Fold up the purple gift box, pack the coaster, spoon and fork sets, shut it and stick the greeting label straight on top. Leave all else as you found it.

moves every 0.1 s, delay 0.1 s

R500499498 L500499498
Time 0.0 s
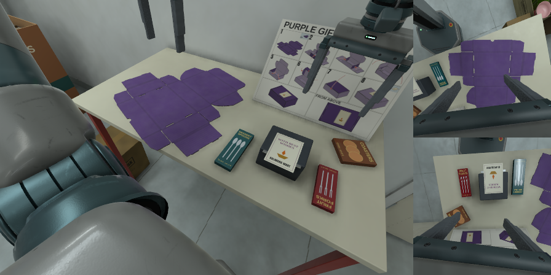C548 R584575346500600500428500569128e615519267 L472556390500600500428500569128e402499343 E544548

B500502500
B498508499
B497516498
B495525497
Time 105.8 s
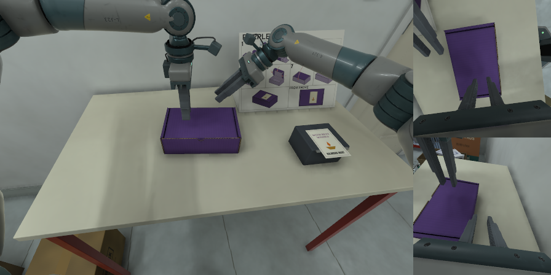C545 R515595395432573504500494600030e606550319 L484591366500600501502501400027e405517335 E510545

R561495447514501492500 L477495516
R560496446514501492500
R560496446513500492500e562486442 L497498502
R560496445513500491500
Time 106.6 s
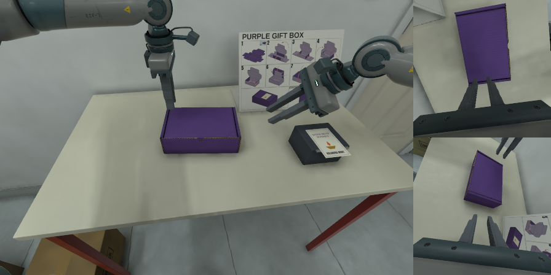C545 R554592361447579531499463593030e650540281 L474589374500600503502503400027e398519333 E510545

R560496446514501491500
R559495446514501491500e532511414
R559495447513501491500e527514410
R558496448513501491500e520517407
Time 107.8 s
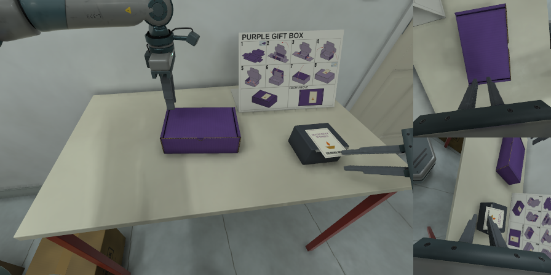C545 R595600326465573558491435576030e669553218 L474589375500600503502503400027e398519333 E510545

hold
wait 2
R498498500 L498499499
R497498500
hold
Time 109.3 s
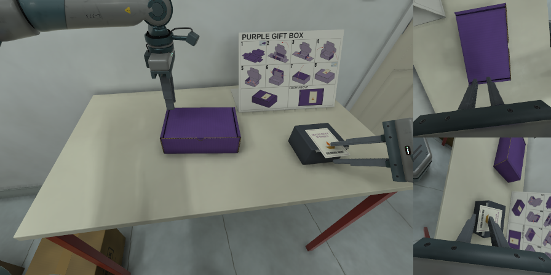C545 R594602336464574558491436576037e669552229 L474589374500600503502503400027e398519333 E510545

hold
hold
R499498500
hold
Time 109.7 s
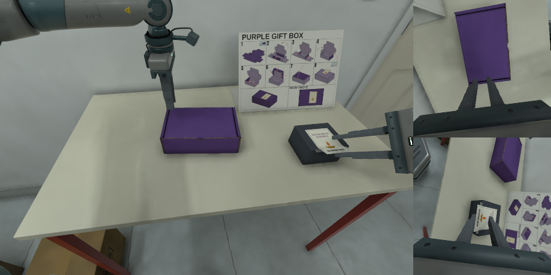C545 R594598337465574558491436576037e669551230 L474589374500600503502503400027e398519333 E510545

R499498499
hold
hold
R500499498
hold
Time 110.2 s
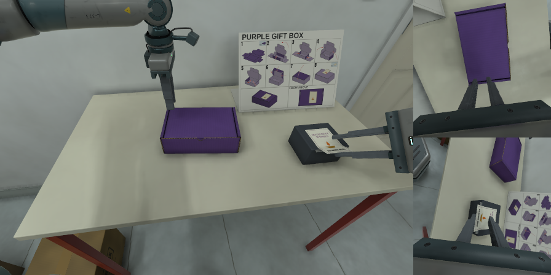C545 R594597337465573558491436576037e669551230 L474589374500600503502503400027e398519333 E510545

hold
R499499499
hold
hold
R499499499500500500463
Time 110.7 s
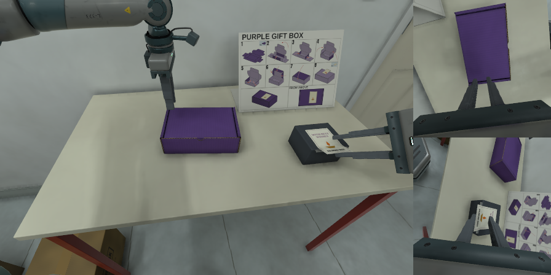C545 R594597337465573558491436576037e669551230 L474589374500600503502503400027e398519333 E510545

hold
hold
hold
R499496500501500500500
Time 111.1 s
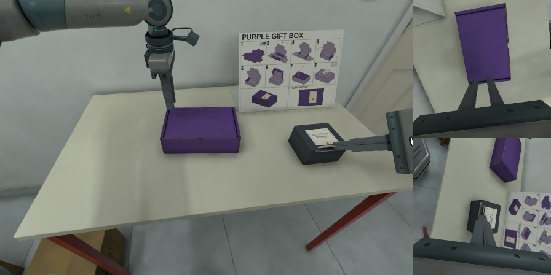C545 R594597337465573558491436576000e669551230 L474589374500600503502503400027e398519333 E510545

R499490500503500500500
R499482502505500500500
R498476505507500500500
R498470508508500501500
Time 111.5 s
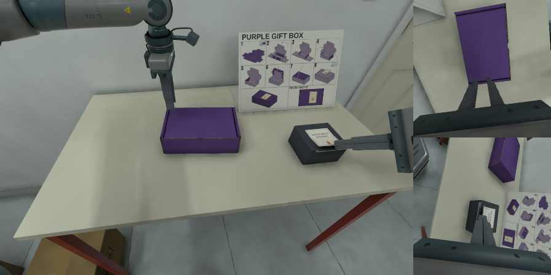C545 R594595337464572560491434574000e669551229 L474589374500600503502503400027e398519333 E510545

R498464508508500501500e500492498
R494459513508500501500
R488455521508501501500
R473461526507501501500
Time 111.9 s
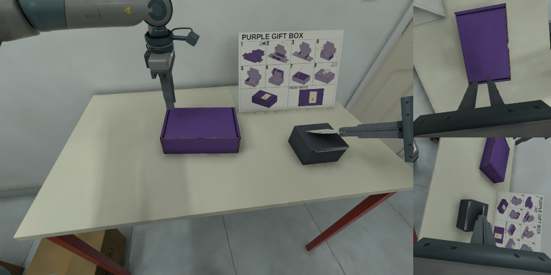C545 R593583341464565567492426567000e668548230 L474589374500600503502503400027e398520333 E510545

R455474526504502500500
R438487522502502500500e485479568
R429495519501502500500e478480577
R425498517501503500500e471481582
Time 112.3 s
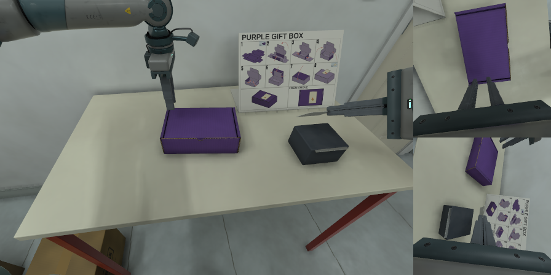C545 R581575349465562570493424564000e666543244 L474589374500600503502503400027e398520333 E510545

R425500516e464482583
R425500516501503500500e456483584
R425500517e450484581
R425500517500503501500e443487579
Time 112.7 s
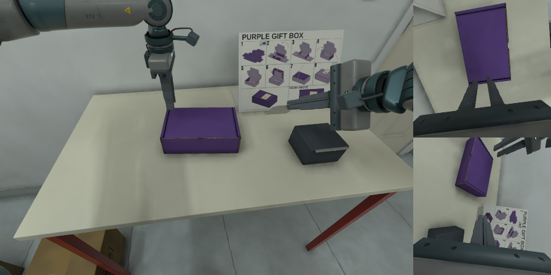C545 R557575355467562571495424564000e656536271 L474589374500600503502503400027e398519333 E510545

R425500517e439489573
R425500516501503500500e434490569
R425500516501503500500e429492563
R426500516e426494557 Le503498500
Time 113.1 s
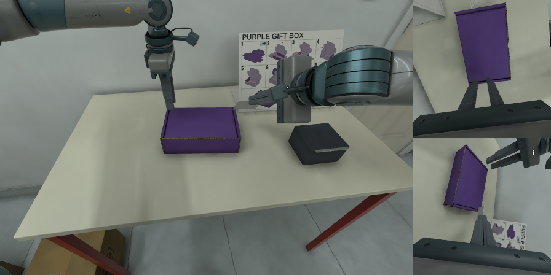C545 R532575361469562572497424565000e636532296 L474589374500600503502503400027e398519333 E510545

R427501515500502500500e426496549
R439505510501502500500e437500538
R458511501
R479512495
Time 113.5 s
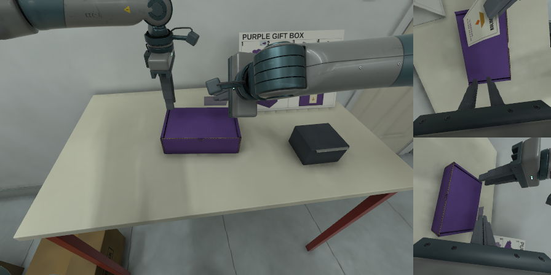C545 R506577366472562573499424564000e608530315 L474589374500600503502503400027e398518332 E510545

R493508494
R499503496500500501500
hold
hold
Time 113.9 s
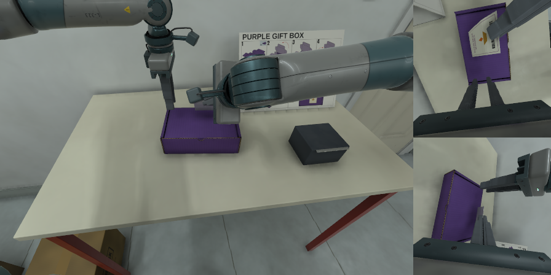C545 R502579365472562574499423564000e606531317 L474589374500600503502503400027e398518333 E510545

hold
hold
hold
R502499499
hold
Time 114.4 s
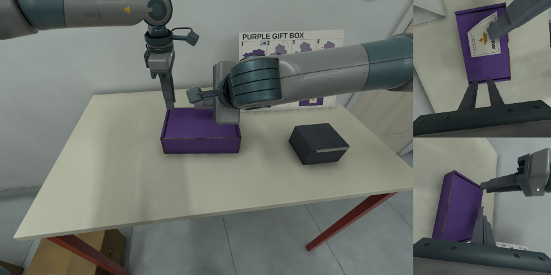C545 R502579365471562573499423564000e606531317 L474589374500600503502503400027e398518333 E510545

R502499499
hold
hold
hold
R501507499
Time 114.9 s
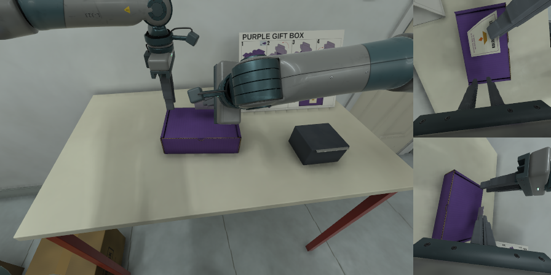C545 R503579365471562573499423564000e606531317 L474589374500600503502503400027e398518333 E510545

R502514499
R502521494
R502523489
R501522486
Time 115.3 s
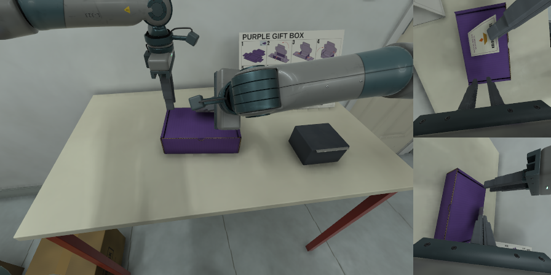C545 R503585364472562573499423564000e607536318 L474589374500600503502503400027e398518332 E510545

R500521487 L502499499
R500519490 L511501499
R501518492e498512502 L524503499
R501515494 L541506499
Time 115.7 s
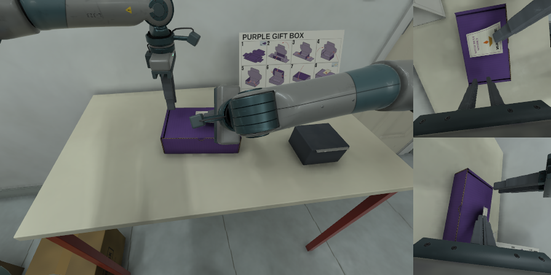C545 R503592361472562573499423564000e606540319 L475589374500600503502503400027e399518333 E510545

R501513495 L555508499
R501513496 L562510498
R501512497 L561513498
R501508498 L547519498e543506514
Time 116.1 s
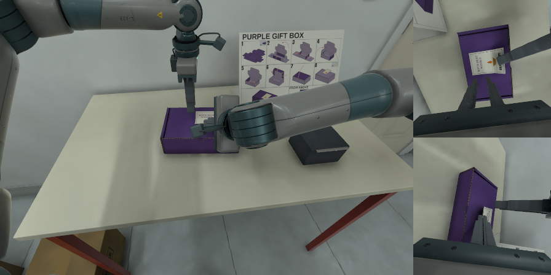C545 R503597360471562573499423564000e606543319 L493593374500600502502502400027e412519338 E510545

L530524499e528509510
R500501498 L513524499e514512507
L505520499
L501512499
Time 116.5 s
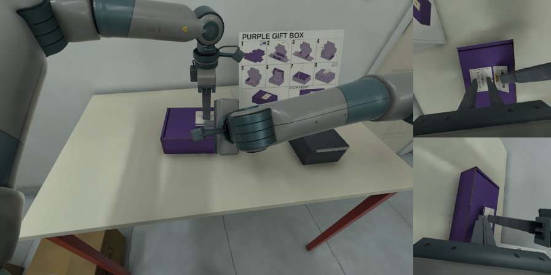C545 R503598360471561574499423564000e606545319 L502601374500600503502503400027e423522343 E510545

L500506499500501500500
L500503499
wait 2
R500498499500500500514
hold
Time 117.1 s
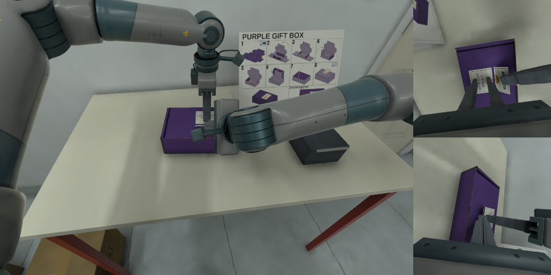C545 R503598360471562573499423564000e606545319 L503602374500600503501503400027e424522343 E510545

hold
hold
R500498496
R502494493
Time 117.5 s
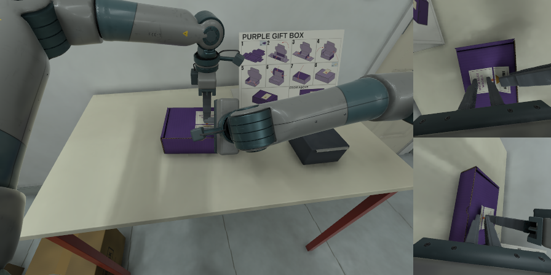C545 R503598360472561574499423564014e606545320 L503602374500600503501503400027e424522343 E510545

R504489488 L500500499
R507483483 L500492499
R518479482497501501500 L500486492
R542479487489504503500e546478473 L500485474
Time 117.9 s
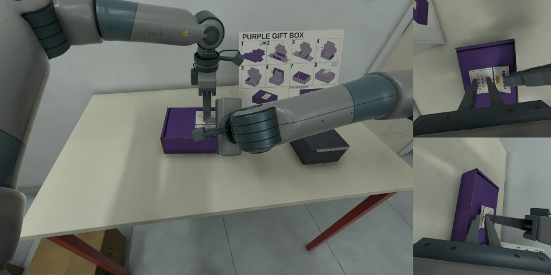C545 R505595356471562573500423564015e608542318 L503601374500600503501503400027e424521342 E510545

R565480494481506506500e571479454 L500491462
R580481499476508508500e582482441 L501501468
R579482500476507509500e575488438 L501509483
R565485500480506507500 L500514495
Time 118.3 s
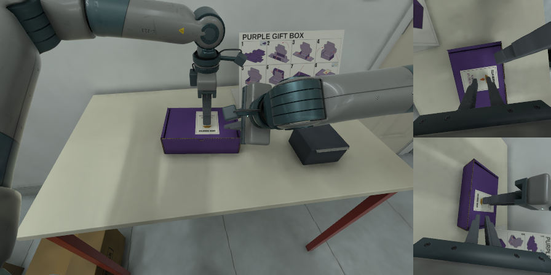C545 R522589354472572564507435576015e625536307 L503598365500600503501503400027e421519341 E510545

R546489500485504505500 L499513499
R524493499 L499508499
R510496499 L499499499
L499491499
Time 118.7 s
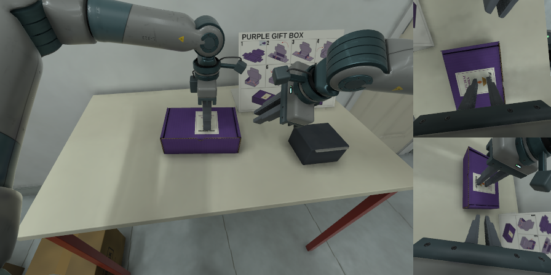C545 R540585354470581550516452586015e640534292 L503602364500600503501503400027e421521342 E510545

R500500500500501500500 L499485499
hold
L499491499
hold
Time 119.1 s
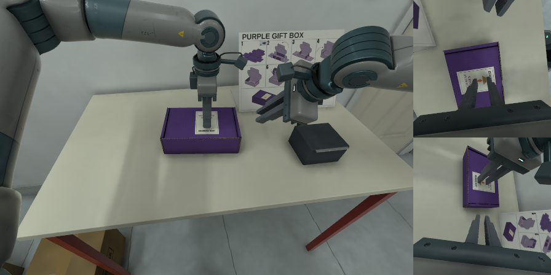C545 R541585354470581550516453587015e641534292 L503599364500600503501503400027e421519341 E510545

hold
L500499499
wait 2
R499499499
R498499499
L500499498
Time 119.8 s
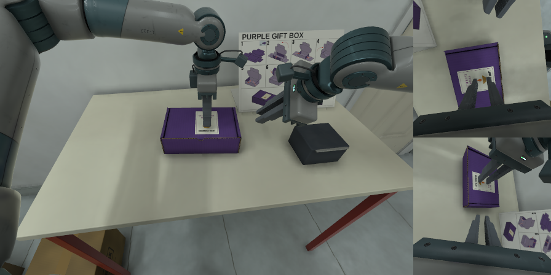C545 R541585354470581550516453587015e640534292 L503598364500600503501503400027e421519341 E510545

hold
hold
L500499499
hold
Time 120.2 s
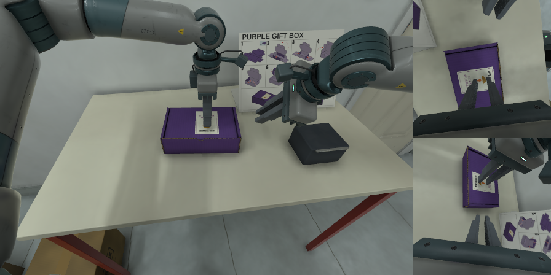C545 R540585354470581550516453587015e640534292 L503598364500600503501503400027e421519341 E510545

R500499499500500500540 L499499500500500500540
R500496499500500500540 L491495500500500500540
R499492499500500500540 L481488501500500500540
R499489499500500500540 L465479502500499500533
